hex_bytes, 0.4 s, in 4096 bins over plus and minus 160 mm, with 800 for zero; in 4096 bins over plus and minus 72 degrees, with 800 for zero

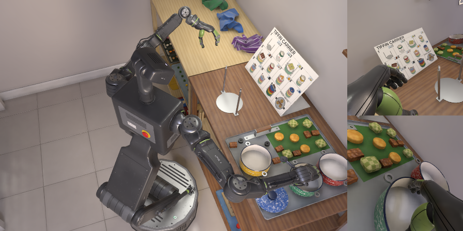R 553 1433 692, -1 100 0, 78 1 62, 96, tips 12 -8 122, 21 116 117, 4 113 120, -12 117 115, -27 112 96. L 158 1219 1416, 18 89 -42, -98 19 -2, 60, tips 15 -9 125, 21 -85 125, 4 -84 125, -12 -85 122, -27 -87 109. Base. Camera 2286, -3 80 60, 100 4 0

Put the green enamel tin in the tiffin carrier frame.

8B48055F08008008000008008008008008008008008008008008008008008008008008008008008008005F0800800800800800800800800800800800800800800800800800800
